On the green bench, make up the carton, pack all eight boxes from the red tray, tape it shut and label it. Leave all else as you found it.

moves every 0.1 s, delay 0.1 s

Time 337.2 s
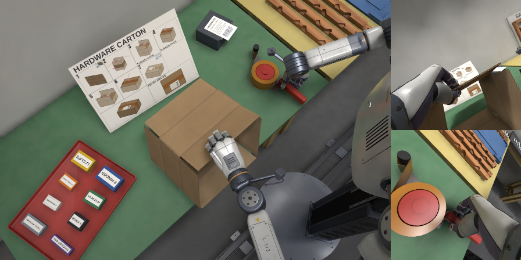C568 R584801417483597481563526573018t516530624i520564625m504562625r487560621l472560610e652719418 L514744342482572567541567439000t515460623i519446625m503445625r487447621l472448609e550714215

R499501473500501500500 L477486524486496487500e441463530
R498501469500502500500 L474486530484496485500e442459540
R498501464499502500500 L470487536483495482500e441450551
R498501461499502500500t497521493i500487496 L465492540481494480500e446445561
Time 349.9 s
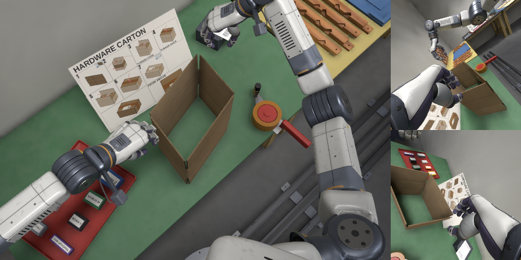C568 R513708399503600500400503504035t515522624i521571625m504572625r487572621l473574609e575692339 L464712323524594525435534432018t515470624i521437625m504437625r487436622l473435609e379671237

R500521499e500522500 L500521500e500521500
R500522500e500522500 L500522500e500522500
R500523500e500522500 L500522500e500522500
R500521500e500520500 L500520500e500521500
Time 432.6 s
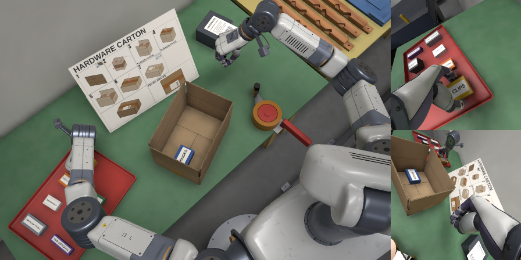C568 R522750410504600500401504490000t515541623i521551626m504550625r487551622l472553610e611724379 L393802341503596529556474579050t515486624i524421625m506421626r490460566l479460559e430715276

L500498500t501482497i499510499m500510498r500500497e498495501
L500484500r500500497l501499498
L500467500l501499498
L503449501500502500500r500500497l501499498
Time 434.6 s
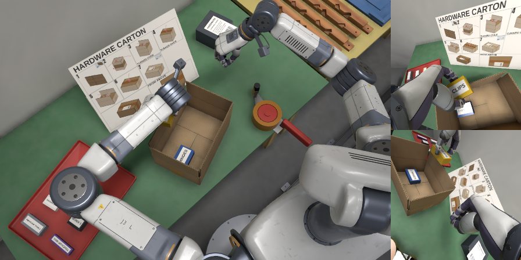C568 R521750411504600500401504490000t515541623i521551626m504550625r487551622l472553610e611725379 L471748364528596506593474472047t515484624i523422626m506422626r490458556l478458551e433688290

L547499515500511499500e522501528
L525499507500506499500e514500515
L508499502e503500504
Le500500500
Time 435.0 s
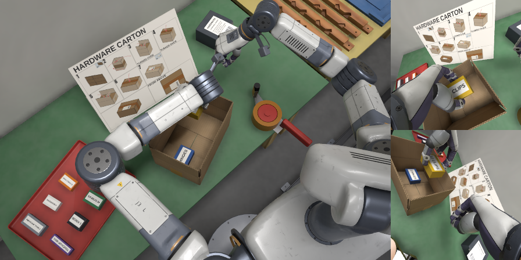C568 R522750411504600500401504490000t515541623i521551626m504550625r487551622l472553610e611725379 L496748371529596500585474455047t515484624i523422626m506422626r490458556l478458551e442689303

hold
hold
hold
L500512500
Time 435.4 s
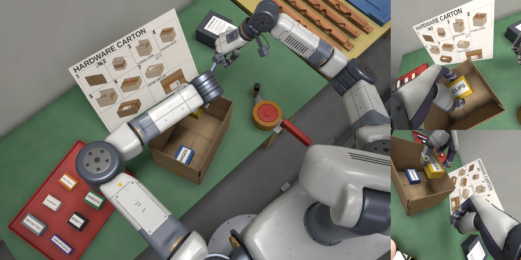C568 R521750410504600500401504489000t515541623i521551626m504550625r487551622l472553610e611724379 L496748371529596500585474455047t515484624i523422626m506422626r490458556l478458551e442689303

L500526500
L500538501
L501544504e506522504
L504546507e509523506
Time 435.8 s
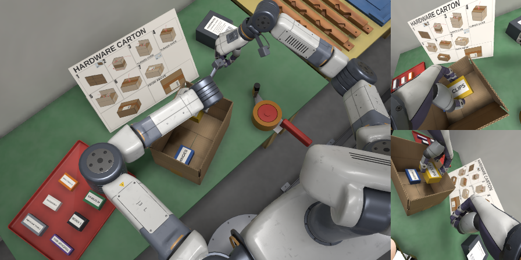C568 R521750410504600500401504490000t515541623i521551626m504550625r487551622l472553610e611724379 L496757372529596500585474455047t515484624i523422626m506422626r490458556l478458551e443694303

L505544509e511523507
L505544509e513523508
L505543509e514523507
L505542509e515522507
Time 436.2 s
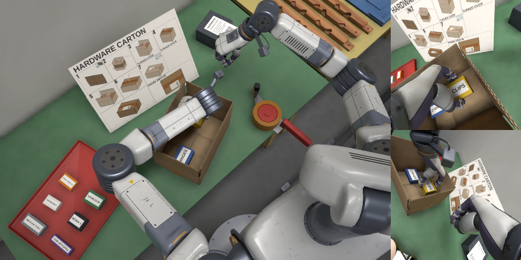C568 R522750411504600500401504490000t515541623i521551626m504550625r487551622l472553610e611725379 L497776375530596500585474455047t515484624i523422626m506422626r490458556l478458551e448704306

L504540507
L503536504
L501530502
L501523501
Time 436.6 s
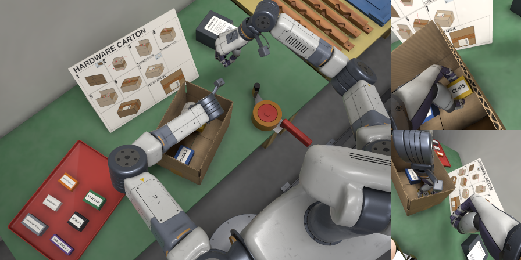C568 R522750411504600500401504490000t515541623i521551626m504550625r487551622l472553610e611725379 L499794378529596500585474455047t515484624i523422626m506422626r490458556l478458551e453714308

L500516500
hold
L499501500
hold
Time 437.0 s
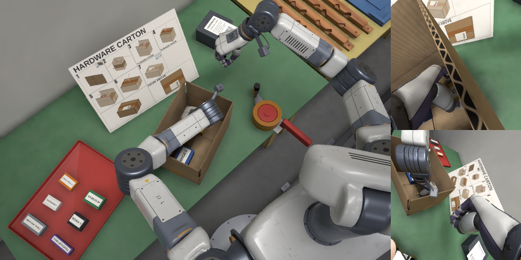C568 R521750411504600500401504490000t515541623i521551626m504550625r487551622l472553610e611725379 L499801378529596500585474454047t515484624i523422626m506422626r490458556l478458551e456718308

L500500500
hold
Lt501491499i500505499m499505499
L500501499t501500500i500501500m500501500
Lt500502500i500498500m500498500
L500500500t500504500i500496500m500496500
L500500500t500509500i500489500m500489500r500501502l500501501
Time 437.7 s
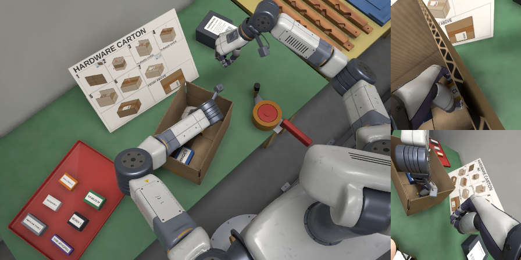C568 R522750411504600500401504490000t515541623i521551626m504550625r487551622l472553610e611725379 L499801378529596500585474454050t515486624i524421626m506421626r490458556l478458551e456718308

Lt500516500i500485500m500485500r500503503l501503503
Lt500512500i500488500r500501506l500502505
Li500495500m500489500r500501504l500501503
Lt500501500m500491500r500500503l500500502
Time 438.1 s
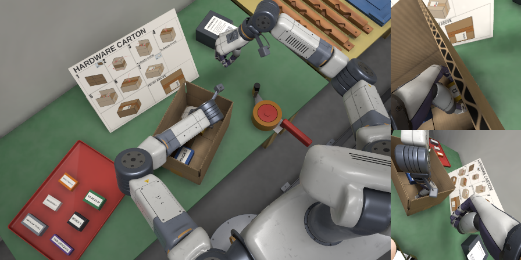C568 R522749410504600500401504490000t515541623i521551626m504550625r487551622l472553610e611725379 L499801378529596500585474454076t515500625i524407626m506411625r490460559l479461554e456718308

Lm500491500r500500502l500499503
Lr500500502
Lm500492500r500500502
L499494500r500500502l500500501e498492502
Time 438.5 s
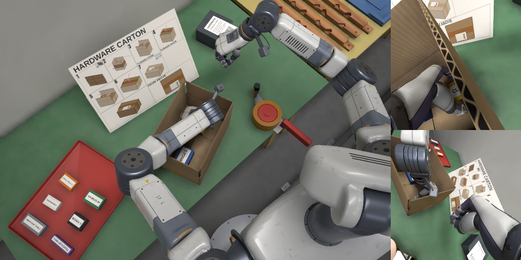C568 R522749410504600500401504490000t515541623i521551626m504550625r487551622l472553610e611725379 L499800378529596500585474455079t515501625i524406626m506407625r490460563l478460558e456718308

L499481500r500500502
L498465499m500499500r500500502l501501501
L498453495m500504500l501501501
L496443491m500505500e481468494
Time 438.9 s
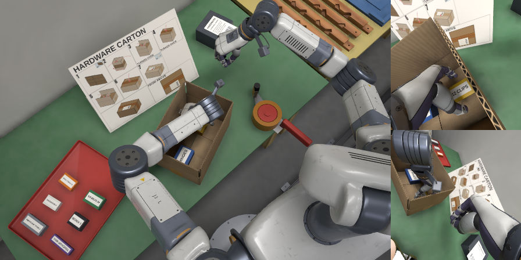C568 R521750411504600500401504490000t515541623i521551626m504550625r487551622l472553610e611725379 L499790378529596501585474455082t515501625i524406626m506401625r490460566l479461559e453713308

L493438487e479464491
L492433486m500502500e480462489
L494430488e484461490
L487438484500497500500
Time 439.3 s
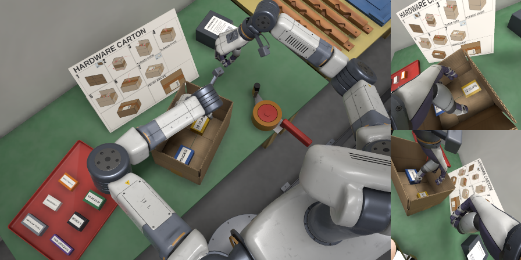C568 R521749411504600500401504490000t515541623i521551626m504550625r487551622l472553610e611725379 L496764373529596501585474455080t515501625i524406626m506405625r490460566l479461559e445699304

L471455472499491500500
L456473461499486500500
L447490454499483500500e466494450
L443500450500482500500e467497442
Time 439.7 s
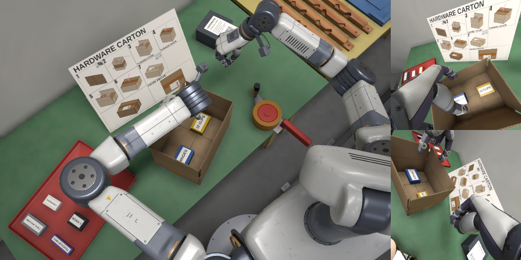C568 R522750411504600500401504490000t515541623i521551626m504550625r487551622l472553610e611725379 L483747360529596505591475467080t515501625i524406626m506406625r490460566l479461559e435689293

L443503450500481500500e472500440
L444503449499481500500e477502437
Rt500502499 L445503450499481500500e482500435
L444505450499481500500e487502434
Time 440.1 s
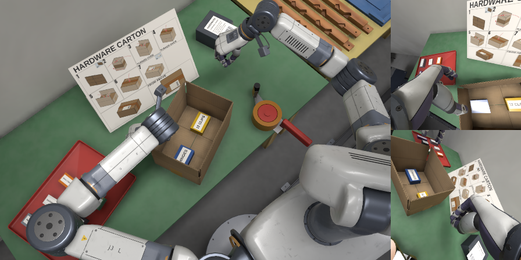C568 R522750411504600500401504490000t515541623i521551626m504550625r487551622l472553610e611724379 L459748340526596513596474493080t515501625i524406626m506406625r490460566l479461559e423688268

L444505451499480500500e493502435
L444508451500479500500e499503438
L444514452500477500500e503503444
L445521455499475500500
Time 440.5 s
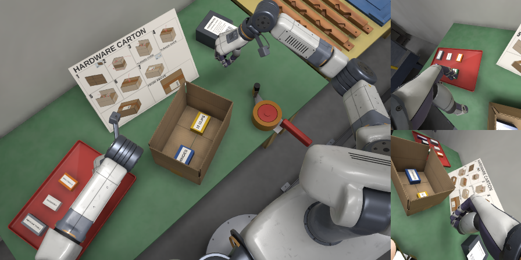C568 R521750410504600500401504490000t515541623i521551626m504550625r487551622l472553610e611725379 L435751319522595520594474522080t515501625i524406626m506406625r490460566l479461559e419689241

L447527457499473500500
L448531458500472501500
Rt501503500 L448533459500472501500
L450536461500473500500
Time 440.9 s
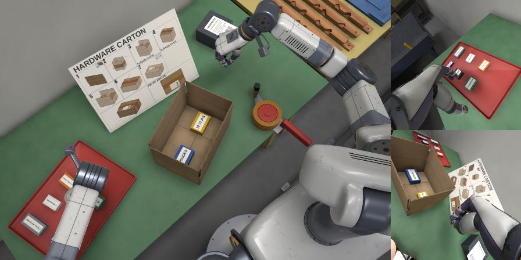C568 R522750411504600500401504490000t515541623i521551626m504550625r487551622l472553610e611725379 L412762301513595527578474556080t515501625i524406626m506406625r490460566l479461559e422692223

L454540464500474500500
L466542473499480501500
L483540486499490501500
L496529497e497503510
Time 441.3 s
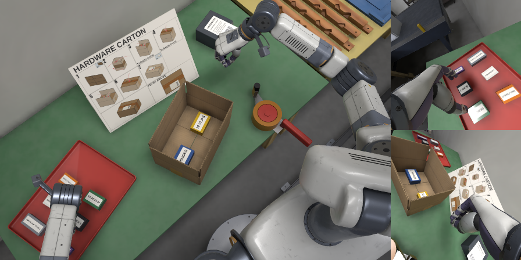C568 R521749410504600500401504490000t515541624i521551626m504550625r487551622l472553610e611725379 L396777289504596529557474578080t515501625i524406626m506406625r490460566l479461559e423695219

L500514500e498500507
hold
hold
hold
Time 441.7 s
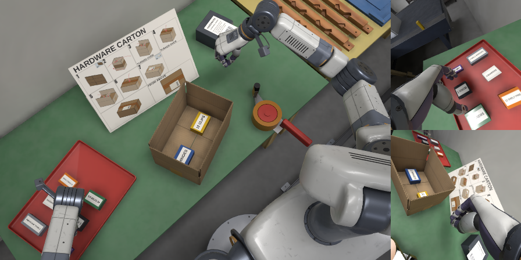C568 R522750411504600500401504490000t515541624i521551626m504550625r487551622l472553610e611725379 L395785288503596529556474579080t515501625i524406626m506406625r490460566l479461559e423695222

L500513500t500496500i500503500m500505500
L499525500
L499531499t500496500i500503500m500505500
L499531499t500496500i500503500m500505500
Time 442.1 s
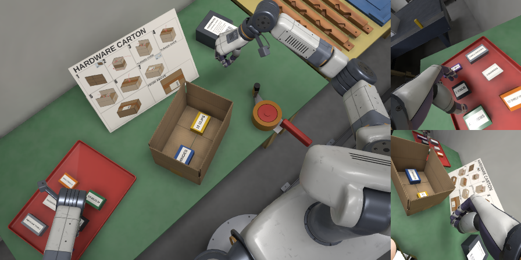C568 R522750410504600500401504490000t515541624i521551626m504550625r487551622l472553610e611725379 L394791288503596529556474579073t515497625i524409626m506410625r490460566l479461559e422697224

L500527499t500496500i500503500m500505500
L501521500t500496500i500503500m500505500
L500511500t500496500i500503500m500505500
L500504500t500496500i500503500m500505500
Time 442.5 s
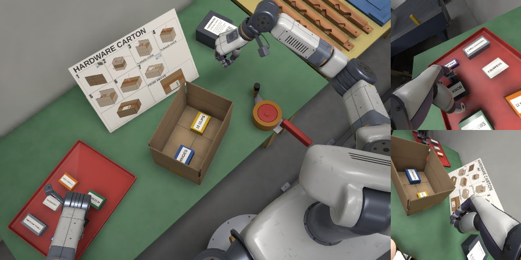C568 R521750410504600500401504490000t515541624i521551626m504550625r487551622l472553610e611725379 L394802288503596529556474579064t515493625i524412626m506415625r490460566l479461559e422701228

Lt500496500i500503500m500505500
Lt500496500i500503500m500505500
Ri500498499 Lt500496500i500503500m500505500
Lt500496500i500504500m500505500
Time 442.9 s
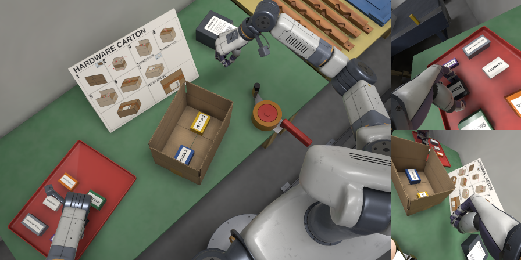C568 R522750410504600500401504490000t515541624i521551626m504550625r487551622l472553610e611725379 L394802288503596529556474579055t515489625i523416626m506422625r490460566l479461559e422702229

Lt500496500i500504500m500505500
Rt500502499 Lt500496500i500504500m500505500
Lt500496500i500505500m500501500
Lt500501500i500505500
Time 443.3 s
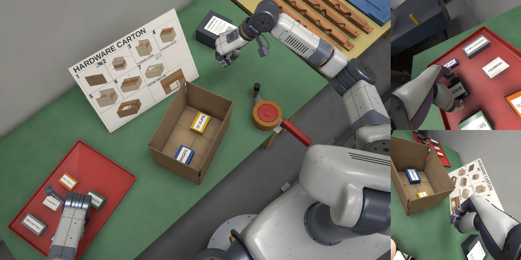C568 R522750410504600500401504490000t515542624i521552626m504550625r487551622l472553610e611725379 L394802288503596529556474579047t516486625i523420626m506426626r490460566l479461559e422702229

Li500505500m500499500
Li500506500
Li500506500
L500498500t500498500i500502500m500501500
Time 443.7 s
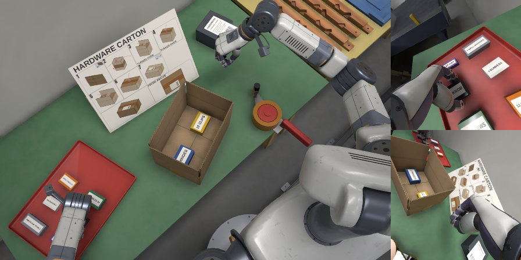C568 R521750410504600500401504490000t515541624i521551626m504550625r487551622l472553610e611725379 L394802288503596529556474579047t515487625i524426626m506425626r490460566l479461559e422702229

Ri500497499 L500485500t500490499i500503499m500504499r500499499l500500499
L500470501t501483498i499506498m500507498r500500497l500500497
Rt501503499 L503454502500501500500t501481497i499509498m500508498l501500497
L507444505500504500500t501484497r500500497
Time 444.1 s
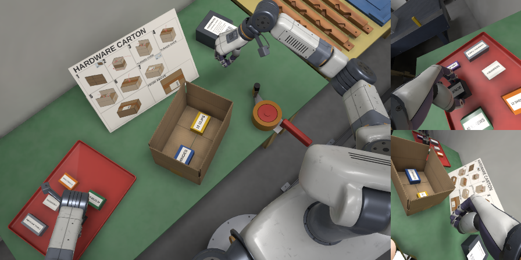C568 R521750411504600500401504490000t515541624i522551625m504550625r487551622l472553610e611725379 L394794288503596529556475579041t515483624i524427625m506427625r490460564l479461558e422699226

Ri499497499 L518443513500512500500t501483497i499511498m500509498r500500497l501499498
L529447523500520500500l500500498
L539456531500526500500r500500497l500500498e498489502
L545461537500530499500r500500497l500500498e497492511
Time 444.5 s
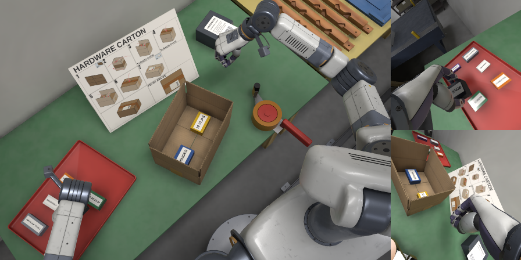C568 R522750410504600500401504490000t515542623i521551626m504550625r487551622l472553610e611725379 L404770295509596528571474565040t515483624i524428625m507428625r491460561l479461555e423694219

L548464540500532499500e495494517
L549466539500532500500t502483497r499499497l500499498
L551470541500530500500
Ri500497499 L552475541500527499500
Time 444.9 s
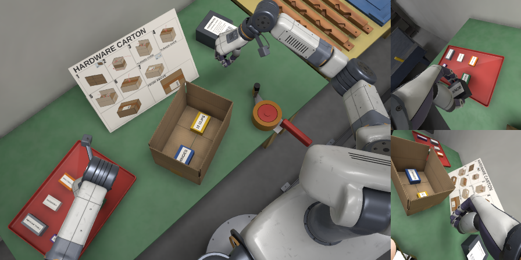C568 R521750410504600500401504490000t515542623i521551626m504550625r487551622l472553610e611725379 L424755311520596521593475527040t515483624i524428625m507428625r490460558l479460553e421691225

L553482543500524499500r500499499l500499499e494495547
L555488544500522500500e498494555
L557494545500519500500e501497562
L557497544500518500500r500498499l500499499e506499563
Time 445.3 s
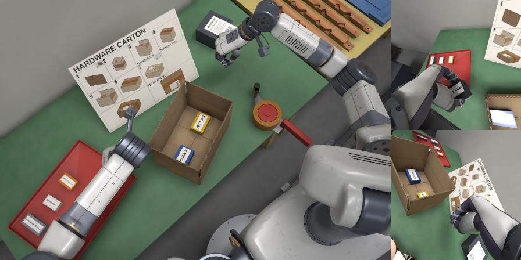C568 R521750410504600500401504490000t515542623i522551626m504550625r487551622l472553610e611725379 L444749326525596514597475498040t516483624i524428625m507428625r490459557l478459552e419689245

L557499544500517499500e511499563
L556499544500516499500e517500563
L557499544501516499500e522501562
L556499543501516500500e526501558
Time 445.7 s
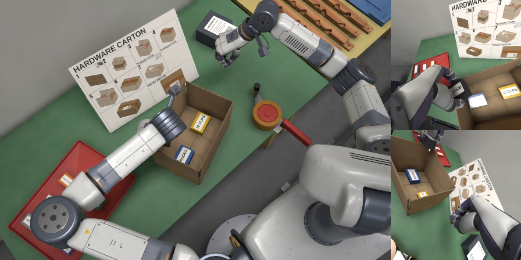C568 R521750410504600500401504489000t515542623i522551626m504550625r487551622l472553610e611724379 L472748346529596505592474471040t516483624i524428625m507428625r490457556l478458551e424689272

L547499537501514500500e525500547
L535499527500510500500e521500534
L519499515500505499500e511500518
L507500504501502499500e504500505
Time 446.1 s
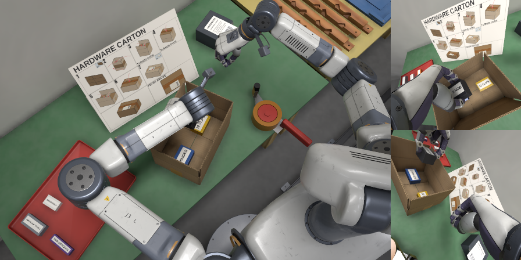C568 R522750411504600500401504490000t515542623i522551626m504550625r487551622l472553610e611724379 L490748360529596500586474455040t516483624i524428625m507428625r490457556l478458551e434689293

hold
L498499499
hold
L500507500
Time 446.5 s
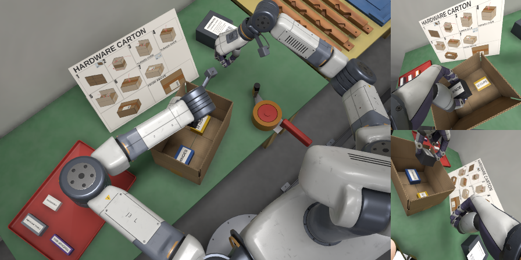C568 R521750410504600500401504490000t515542623i522551626m504550625r487551622l472553610e611725379 L490748360530596501585474454040t516483624i524428625m507428625r490457556l478458551e435689294

L500519500
L500532500
L499542500
L500546500e504523502
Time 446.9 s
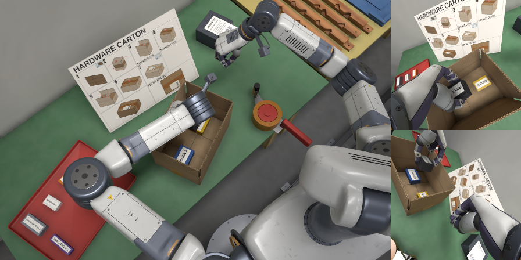C568 R522750410504600500401504490000t515542623i522551626m504550625r487551622l472553610e611725379 L490757361530595501585474454040t516483624i524428625m507428625r490457556l478458551e435693294

L500547499e505523502
L500546499e505521502
L501546499
L501544500
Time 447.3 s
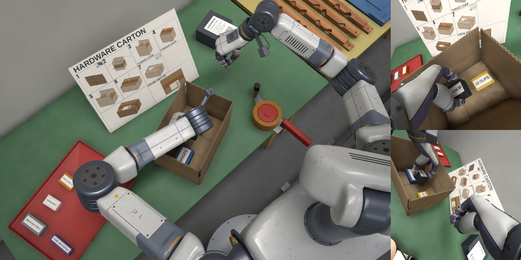C568 R522750410504600500401504490000t515542623i522551626m504550625r487551622l472553610e611725379 L490777360530596500585474454040t516483624i524428625m507428625r490457556l478458551e437703295

L500543500
L500539500
L500534500e508516502
L500528499
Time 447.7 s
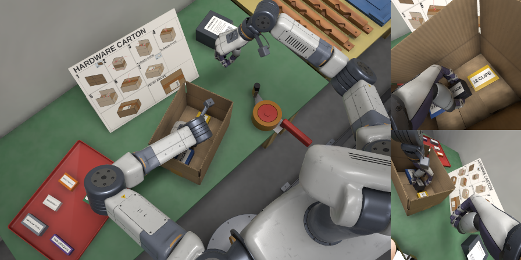C568 R521750411504600500401504490000t515542623i522551626m504550625r487551622l472553610e611725379 L491795361530595500585474454040t516483624i524428625m507428625r490457556l478458551e440713295

L500519500
L500512499
hold
hold
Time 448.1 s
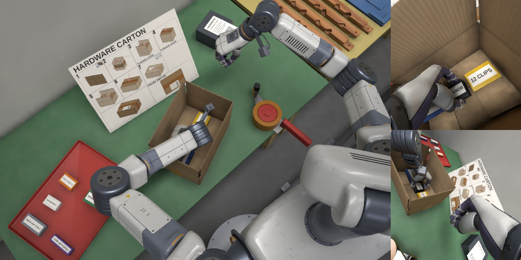C568 R522749410504600500401504490000t515542623i522551626m504550625r487551622l472553610e611724379 L491801361529596501585474454040t516485624i524429625m507430624r490457556l478458551e442717295

Lt500480497i499507499m499506499
hold
L499505498499500500500t500485498i500505499m499504499
Lt500495500i500502500m500501500
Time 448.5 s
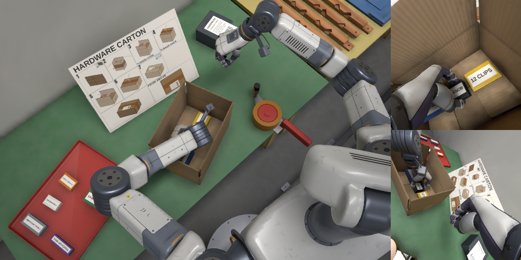C568 R522750410504600500401504490000t515542623i522551626m504550625r487551622l472553610e611725379 L491801361529596501585475454040t516485625i523430625m506430624r490457556l478458551e442717295

Lt500501500i500499500m501499500
L499504499t500503500i500496500m501497500
Lt500504500i500494500m500495500
Lt500514499i500480500m500479501r500502504l500502504
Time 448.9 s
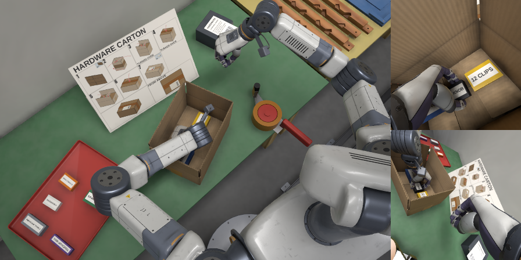C568 R521750410504600500401504490000t515542623i522551626m504550625r487551622l472553610e611725379 L490802360529596501585474454046t516489625i524427625m507428624r490457556l478458551e443717295

Lt499514499r500501504l500501503
Lt499507500m500486501r500502507l501502506
Lt499499500m500492501
Lm499493500r500500504l500500503
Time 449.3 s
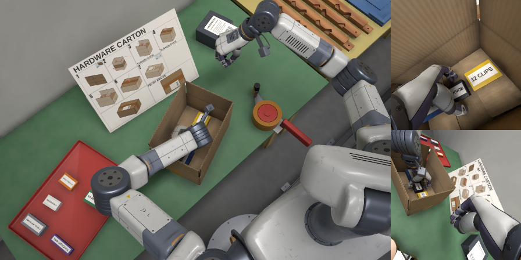C568 R522749410504600500401504490000t515542623i522551626m504550625r487551622l472553610e611724379 L491802360529596501585474454075t515501624i524409625m507413625r490459561l478460555e443717295

Lm499492500r500500502l500500502
Lr500500502l500500502
L499499500m500492501
L499488500r500500502
L499474500m500494501
